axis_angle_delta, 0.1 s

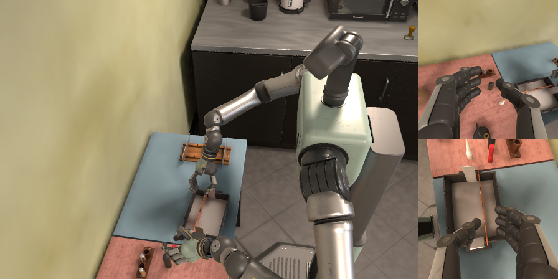R 487 -41 949, 18 48 -86, 98 -15 12, 25, tips 0 -22 145, 23 21 147, 0 21 146, -23 21 147. L 503 301 1111, 77 -27 -57, -34 -94 -1, 26, tips 0 23 145, 23 -21 146, 0 -21 146, -23 -21 146. Base. Camera 233 844 2208, 15 -68 -72, -98 -17 -5

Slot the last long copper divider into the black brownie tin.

right position: -0.2 -5.3 0.1; rotation: -0.03 0.06 1.00 1.0; gripper: 2.5; thumb: 0.0 0.0 0.0; index: 0.0 0.0 0.0; middle: 0.0 0.0 0.0; ring: 0.0 0.0 0.0
left position: 0.0 -0.1 0.0; rotation: 0.93 -0.01 0.37 0.1; gripper: 2.7; thumb: 0.0 0.0 0.0; index: 0.0 0.1 0.0; middle: 0.0 0.0 0.0; ring: 0.0 0.0 0.0
base: 0.0 0.0 0.0
